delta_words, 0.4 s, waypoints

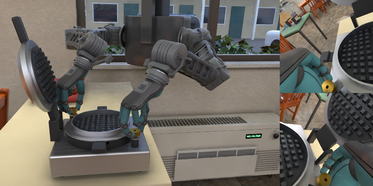R -215 294 771, 0 100 0, -67 0 -74, 21, tips 14 28 124, 24 64 125, 5 65 125, -10 40 58. L -7 293 615, 1 100 0, 76 -1 65, 21, tips 15 -28 124, 24 -64 125, 6 -64 124, -10 -41 58. Base. Camera 1261, 1 29 96, 100 -2 0

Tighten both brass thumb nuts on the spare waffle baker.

R left 2 down 1 cw 34 close 15t503524492i498490497m500489496r500501498 L left 1 cw 34 close 15t501478493i498512496m500509496r500499498 B500500500
